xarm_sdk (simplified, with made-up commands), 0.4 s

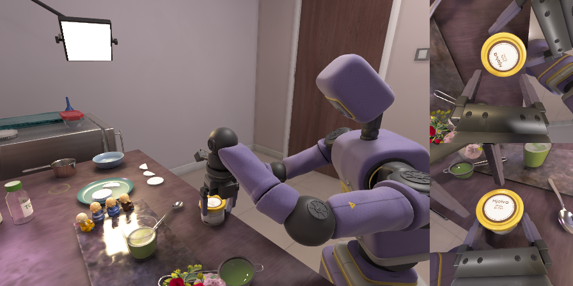R 498 54 25, 22 88 -43, 97 -24 0, 68. L 483 100 61, 7 -12 -99, -86 -51 0, 68. Camera 442 595 395, 9 -94 -32, -100 -9 -2
right.set_servo_cartesian([497.8, 54.2, 25.5, -179.7, -64.8, 75.7])
right.set_gripper_position(850)
left.set_servo_cartesian([483.2, 99.5, 60.7, -179.9, -7.8, -59.0])
left.set_gripper_position(850)

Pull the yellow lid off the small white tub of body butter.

right.set_servo_cartesian([501.7, 67.4, 18.5, -179.5, -64.8, 75.4])
right.set_gripper_position(800)
left.set_servo_cartesian([489.1, 90.5, 51.1, -180.1, -8.3, -59.0])
